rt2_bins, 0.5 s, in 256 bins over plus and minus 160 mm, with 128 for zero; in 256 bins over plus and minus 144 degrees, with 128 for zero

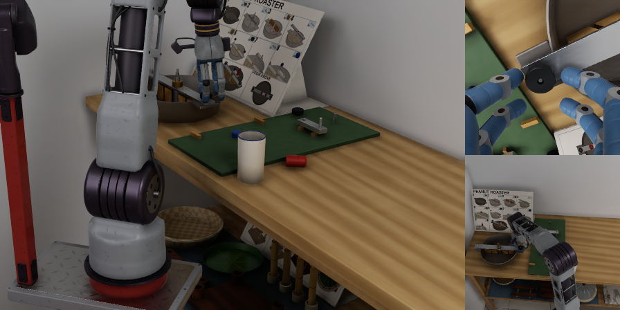R 803 -32 86, 5 -7 -100, 91 42 1, 37, tips 19 -26 146, 18 27 147, -18 27 147, -18 -26 147. Camera -901 -531 656, 89 23 -38, 26 -97 2

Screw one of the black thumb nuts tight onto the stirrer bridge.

0 135 139 128 127 129 182 180 128 128 128 128 128 128 128 128 128 128 128 128
